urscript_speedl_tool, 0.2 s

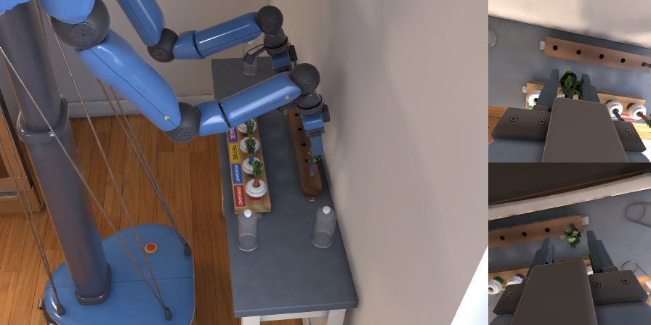R 197 1117 1198, 21 98 2, 9 0 -100, 54. L 131 1092 1430, 28 96 2, 9 0 -100, 35. Base. Camera 2147, 0 71 71, 100 0 0

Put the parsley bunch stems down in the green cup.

speedl(in_tool([0.000, 0.000, 0.000, 0.00, 0.00, 0.00]), a=5) # right
rq_move(109) # right
speedl(in_tool([-0.165, -0.119, -0.082, 0.00, 0.00, 0.00]), a=5) # left
rq_move(171) # left
set_base([0.000, 0.000, 0.00])
